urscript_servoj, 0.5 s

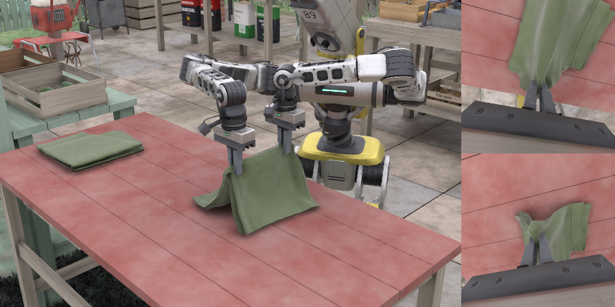R joints 111 36 -104 83 108 -90 74, 504 -189 962, 0 1 -100, -49 -87 -1, 7. L joints 118 -3 -99 91 118 -80 60, 338 -98 963, 1 0 -100, -49 -87 0, 7. Torso joints 319. Base. Camera 1794 268 1609, -86 -31 -40, -33 94 -3
servoj([1.9423, 0.6275, -1.8155, 1.4453, 1.8790, -1.5778, 1.2919]) # right
rq_move(238) # right
servoj([2.0674, -0.0515, -1.7310, 1.5803, 2.0652, -1.3993, 1.0396]) # left
rq_move(238) # left
set_torso([0.319])
set_base([0.000, 0.000, 0.0000])

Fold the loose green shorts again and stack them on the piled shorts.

servoj([2.0089, 0.5980, -1.7775, 1.3716, 1.9236, -1.6771, 1.2644]) # right
rq_move(243) # right
servoj([2.1407, -0.0482, -1.6739, 1.5106, 2.1416, -1.4906, 0.9961]) # left
rq_move(241) # left
set_base([0.000, 0.000, -0.0003])
